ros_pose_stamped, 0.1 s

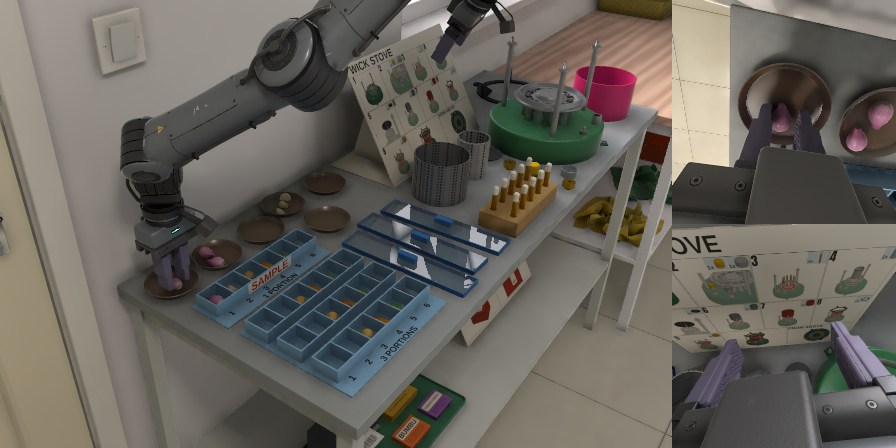R 350 -277 255, 48 -7 -87, 8 -99 12, 94. L 447 483 25, 1 -1 -100, -1 -100 1, 26. Base. Camera -356 1075 739, 51 -67 -53, -80 -60 0
right_pose: {position: {x: 0.3495, y: -0.2775, z: 0.2555}, orientation: {x: 0.967, y: 0.053, z: 0.246, w: 0.051}}
right_gripper: {position: 0.0940}
left_pose: {position: {x: 0.4470, y: 0.4833, z: 0.0249}, orientation: {x: 1.000, y: -0.004, z: 0.005, w: 0.004}}
left_gripper: {position: 0.0260}
base: {forward: 0.0000, left: 0.0000, turn_left: 0.000}

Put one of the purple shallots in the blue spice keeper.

right_pose: {position: {x: 0.3495, y: -0.2773, z: 0.2556}, orientation: {x: 0.967, y: 0.053, z: 0.246, w: 0.051}}
left_pose: {position: {x: 0.4540, y: 0.4844, z: 0.0252}, orientation: {x: 0.999, y: 0.018, z: 0.042, w: 0.001}}
base: {forward: -0.0001, left: -0.0001, turn_left: 0.000}
